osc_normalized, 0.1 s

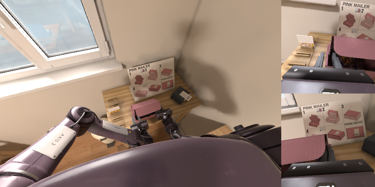R 455 -241 105, 97 6 -22, 5 -100 -5, 2. L 400 -48 104, 92 12 -36, 13 -99 1, 26. Base. Head -14 55. Camera 124 -20 792, 56 -14 -82, -24 -97 0

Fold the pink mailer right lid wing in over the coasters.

[0.000, 0.000, 0.000, 0.000, 0.000, 0.000, 0.98, -0.065, 0.050, 0.040, 0.005, 0.078, -0.062, 0.52, 0.000, 0.000, 0.000, 0.000, 0.000]
